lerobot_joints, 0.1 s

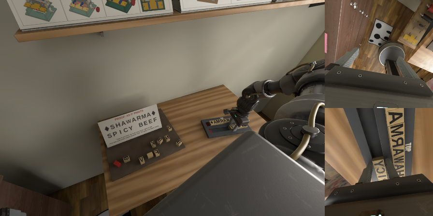R joints 73 84 -124 80 -39 6 -155, 276 -689 37, 0 0 -100, 90 -43 0, 38. L joints -59 141 26 128 -42 -5 163, 399 345 204, 0 0 -100, 0 -100 0, 110. Torso joints 849. Base. Head -35 47. Camera 115 -46 744, 56 -39 -73, -57 -82 0
{"right_j1.pos": 73.0, "right_j2.pos": 83.8, "right_j3.pos": -124.0, "right_j4.pos": 80.4, "right_j5.pos": -39.2, "right_j6.pos": 5.8, "right_j7.pos": -154.8, "right_grip.pos": 34, "left_j1.pos": -59.3, "left_j2.pos": 140.5, "left_j3.pos": 25.8, "left_j4.pos": 128.1, "left_j5.pos": -42.0, "left_j6.pos": -4.6, "left_j7.pos": 162.9, "left_grip.pos": 100, "t1.pos": 848.9, "forward.pos": 0.0, "left.pos": 0.0, "turn_left.pos": 0.0, "pan.pos": -34.9, "tilt.pos": 47.1}

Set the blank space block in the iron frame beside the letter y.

{"right_j1.pos": 75.0, "right_j2.pos": 85.5, "right_j3.pos": -122.7, "right_j4.pos": 82.3, "right_j5.pos": -42.3, "right_j6.pos": 4.7, "right_j7.pos": -155.6, "right_grip.pos": 40, "left_j1.pos": -59.3, "left_j2.pos": 140.4, "left_j3.pos": 25.8, "left_j4.pos": 128.2, "left_j5.pos": -42.0, "left_j6.pos": -4.6, "left_j7.pos": 162.9, "left_grip.pos": 100, "t1.pos": 848.9, "forward.pos": 0.0, "left.pos": -0.1, "turn_left.pos": 0.0, "pan.pos": -34.9, "tilt.pos": 47.2}
